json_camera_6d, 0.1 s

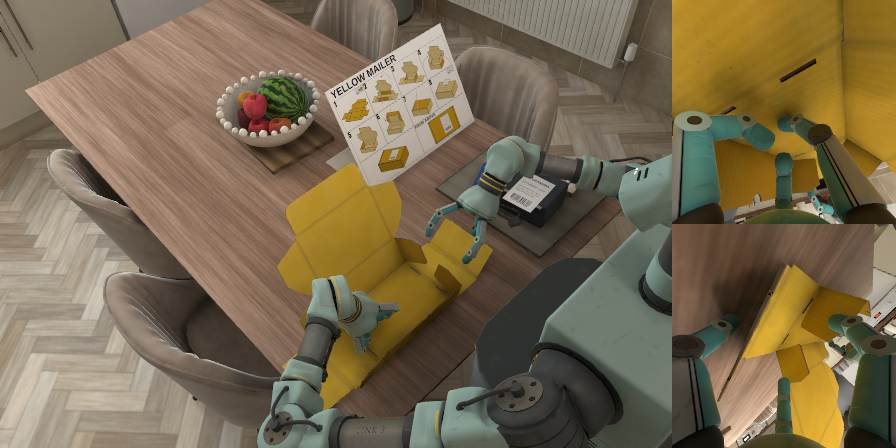R 276 49 1347, -46 85 27, -59 -7 -80, 109, tips 0 -61 147, 54 31 147, -55 31 146. L 84 221 1275, 39 35 85, -68 -52 52, 10, tips 0 0 144, 17 -10 109, -16 -10 108. Base. Camera 1127, -9 -65 -75
{"right": {"position": [0.276, 0.049, 1.347], "rotation": [0.660, 0.528, -0.535, -0.594, -0.070, -0.801], "gripper": 0.109, "thumb": [0.000, -0.061, 0.147], "index": [0.054, 0.031, 0.147], "middle": [-0.055, 0.031, 0.146]}, "left": {"position": [0.084, 0.221, 1.275], "rotation": [-0.621, 0.783, -0.033, -0.679, -0.516, 0.523], "gripper": 0.010, "thumb": [0.000, 0.000, 0.144], "index": [0.017, -0.010, 0.109], "middle": [-0.016, -0.010, 0.108]}, "base": [0.000, 0.000, 0.000]}

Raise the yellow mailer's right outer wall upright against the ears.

{"right": {"position": [0.260, 0.064, 1.342], "rotation": [0.660, 0.527, -0.535, -0.578, -0.099, -0.810], "gripper": 0.110, "thumb": [0.000, -0.063, 0.146], "index": [0.054, 0.031, 0.147], "middle": [-0.054, 0.031, 0.147]}, "left": {"position": [0.086, 0.232, 1.287], "rotation": [-0.623, 0.781, -0.040, -0.677, -0.513, 0.527], "gripper": 0.027, "thumb": [0.000, 0.027, 0.155], "index": [0.016, -0.010, 0.108], "middle": [-0.016, -0.010, 0.108]}, "base": [0.000, 0.000, 0.000]}
